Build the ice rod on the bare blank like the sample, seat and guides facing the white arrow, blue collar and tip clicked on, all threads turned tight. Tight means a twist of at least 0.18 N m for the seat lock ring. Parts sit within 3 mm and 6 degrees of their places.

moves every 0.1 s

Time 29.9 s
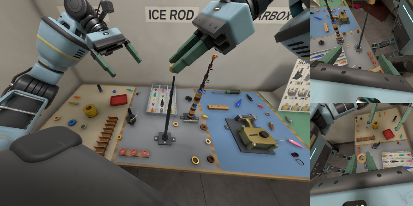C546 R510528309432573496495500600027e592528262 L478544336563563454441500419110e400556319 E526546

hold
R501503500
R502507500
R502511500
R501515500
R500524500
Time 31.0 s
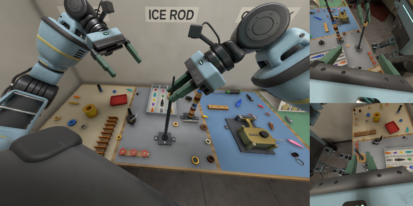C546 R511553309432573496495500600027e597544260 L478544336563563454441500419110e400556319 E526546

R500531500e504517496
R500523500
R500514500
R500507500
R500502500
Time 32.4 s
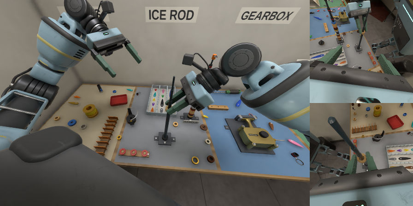C546 R510566309432573496495500600027e599551258 L478544336563563454441500419110e400556319 E526546

R500516500
R500524500
R500535499500499500500
R500543500
R500547500e501522493
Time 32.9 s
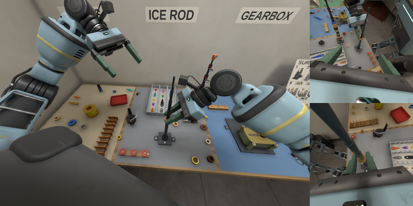C546 R510583309432573496494500600027e599560256 L478544336563563454441500419110e400556319 E526546

R500546500
R501546500
R500546500
R500544500
R500541499e497517494
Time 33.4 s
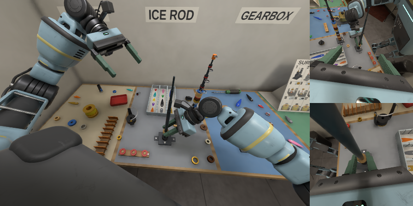C546 R510607309431573496494500600027e597573252 L478544336563563455441500419110e400556319 E526546

R500533499
R500524499500500499500
R500514499
R500507499
hold
hold
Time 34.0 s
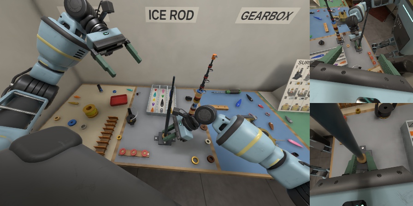C546 R510615310432573496494499600027e596577251 L478544336563563455441500419110e400556319 E526546

hold
R500503499499500500515
hold
R500502500
hold
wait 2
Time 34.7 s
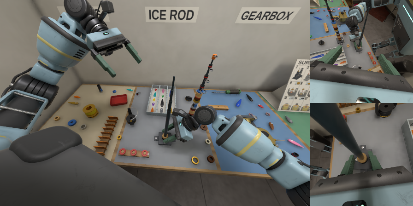C546 R510616309432573496494500600042e596577251 L478544336563563454441500419110e400556319 E526546

R504499500 L503503499500499500460
R510498501 L507508497501497501460
R520496501 L514517492502493503460
R529494501 L523527487502488505460e488506492
R532487499500504500500 L529533484502485505465
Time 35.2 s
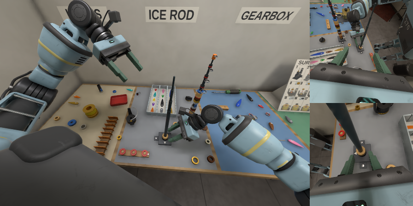C546 R518615310432573496494500600042e600576248 L484551333564567462450500413067e397558317 E526546

R529475496501511501500 L530534483503484505500
R524466492501516501540e532485476 L527530485502486505500
R518461489500518502540e530482476 L521523488502489504500
R513459488500518502540e526481478 L514515493501493502500
R511457488500518502540e523481479 L507508497500496501500
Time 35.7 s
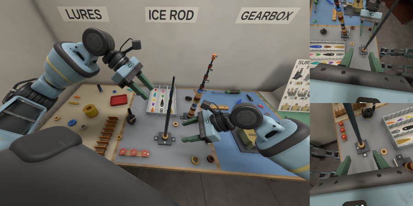C546 R530597305432571515522500598073e615569236 L496565326566573480470500405046e396562316 E526546

R510454488500518502536e521479480 L503504499500498501500
R510453487501518503500e518477481
R509452486501518503500
R509452486501518503500
R509451487501518503500
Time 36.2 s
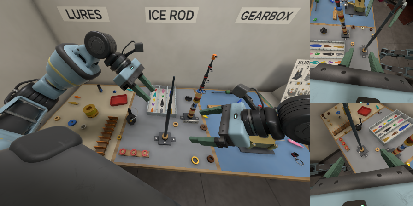C546 R535572298438568539553500585109e625556226 L497566326565573481472500404046e397562316 E526546

R508450488501518503500
R507453488502518503500
R508457489502517502500e505471493 L500500500
R507465491502515502500
R505474494501511502500
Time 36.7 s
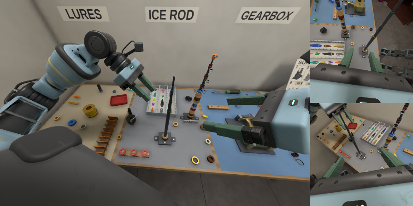C546 R540548292451564560577500564109e628542222 L497566326565573481472500404046e397562316 E526546

R503484497501507501500
R502491499500504500500
R501496499500502500500
hold
hold
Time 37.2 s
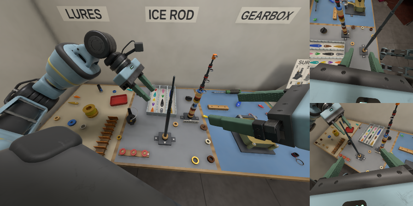C546 R541543291455563564582500557109e628539222 L497565326565573481472500404046e397562316 E526546

hold
B496499500
B484495499
B470491498
B463489498
B467491499
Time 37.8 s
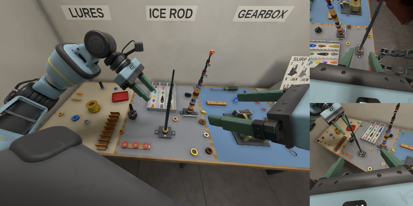C545 R541543291455563564582500558109e628539222 L497565326565573481472500404046e397562316 E526546

B480495499
hold
hold
hold
hold
